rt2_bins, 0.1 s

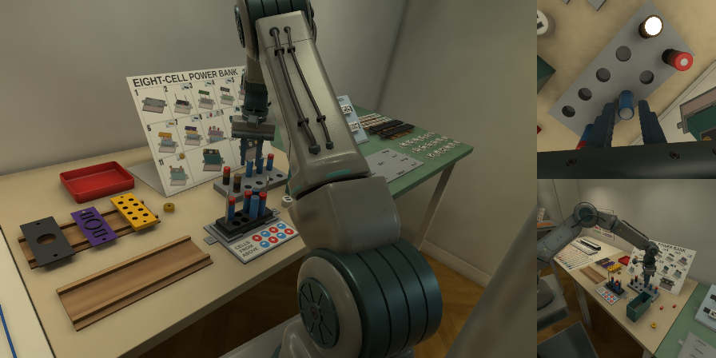R 625 -241 868, 0 -1 -100, 54 84 -1, 28. Camera -66 250 1282, 68 -55 -48, -58 -81 12

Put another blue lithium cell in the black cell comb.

0 128 128 128 128 128 129 190
